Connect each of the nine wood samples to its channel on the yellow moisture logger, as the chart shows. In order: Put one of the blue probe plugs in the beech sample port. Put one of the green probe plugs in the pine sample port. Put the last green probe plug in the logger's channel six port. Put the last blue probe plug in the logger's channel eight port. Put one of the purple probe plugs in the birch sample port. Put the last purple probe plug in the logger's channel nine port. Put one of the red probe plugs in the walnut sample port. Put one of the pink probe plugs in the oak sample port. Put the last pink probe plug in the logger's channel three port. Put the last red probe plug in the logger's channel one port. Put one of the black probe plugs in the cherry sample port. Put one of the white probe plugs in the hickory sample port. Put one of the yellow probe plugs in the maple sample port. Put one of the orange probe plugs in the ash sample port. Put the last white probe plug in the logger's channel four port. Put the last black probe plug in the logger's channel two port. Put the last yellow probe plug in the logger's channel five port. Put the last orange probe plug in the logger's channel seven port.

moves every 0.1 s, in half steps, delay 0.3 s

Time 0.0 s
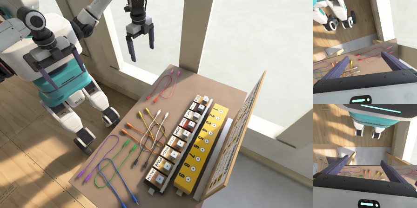C554 R397629381500600500566500576128e348574326 L476637433500600500566500575128e448573503

hold
R500494500 L500494500
R500480500e500482500 L500480500e500482500
R500468500e500466500 L500466500e500464500
R500464500e500458500 L500462500e500458500
R500470500e500468500 L500472500e501468502
R500482500e500482500 L500486500e501484502
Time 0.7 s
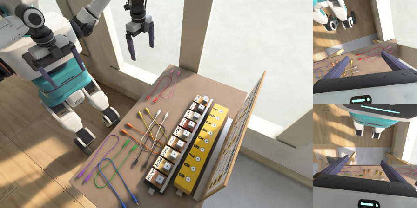C554 R397626381500600500566500576128e348573326 L476634433500600500566500575128e448571503

R500496500
hold
hold
hold
